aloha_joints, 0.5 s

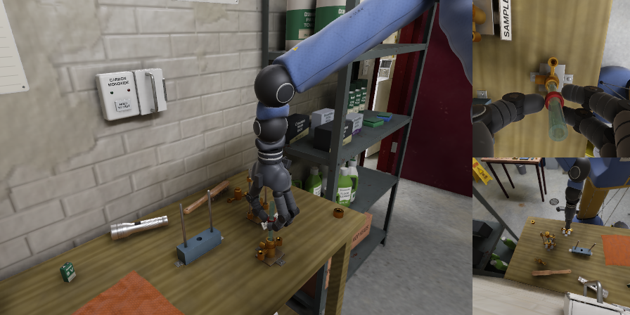R joints -17 122 4 133 -58 12 -20, 493 -493 959, -1 0 -100, -96 29 1, 16, tips 0 -20 166, 15 22 169, -15 15 170. Torso joints 653. Base. Camera 250 100 1415, 46 -80 -39, -87 -48 -3
[-0.299, 2.128, 0.065, 2.326, -1.019, 0.205, -0.356, 0.10, 0.000, -0.020, 0.166, 0.015, 0.022, 0.169, -0.015, 0.015, 0.170, 0.653, 0.000, 0.000, 0.000]

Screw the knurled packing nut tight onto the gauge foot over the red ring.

[-0.301, 2.127, 0.064, 2.327, -1.018, 0.202, -0.356, 1.00, 0.000, -0.092, 0.177, 0.015, 0.091, 0.178, -0.015, 0.090, 0.179, 0.653, 0.000, 0.000, 0.000]
